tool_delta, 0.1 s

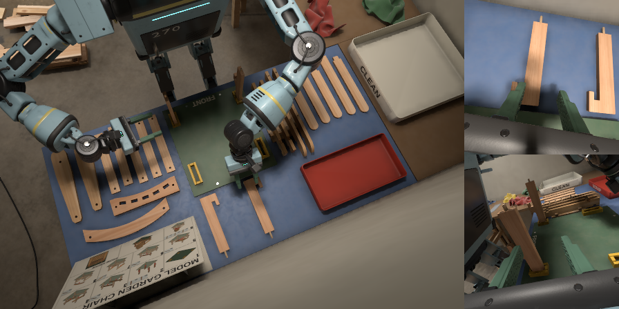R -231 946 378, 84 24 49, 49 8 -87, 60. L 83 1029 205, 18 83 -52, -95 2 -30, 49. Base. Camera 1112, 3 96 28, 100 -3 0

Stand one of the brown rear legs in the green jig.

R500500500 L512486535503503492500
